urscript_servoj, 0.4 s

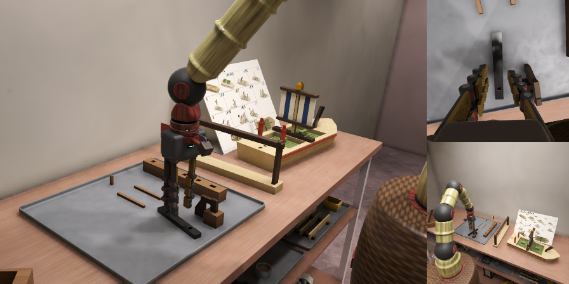R joints -14 23 34 87 0 35 35, 594 142 65, 1 0 -100, -36 -93 0, 36. Torso joints 253. Camera 133 919 562, 42 -84 -35, -88 -47 8
servoj([-0.2446, 0.4054, 0.5891, 1.5216, 0.0004, 0.6135, 0.6075])
rq_move(186)
set_torso([0.253])

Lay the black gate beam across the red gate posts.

servoj([-0.2462, 0.4384, 0.5958, 1.5029, -0.0061, 0.6022, 0.6144])
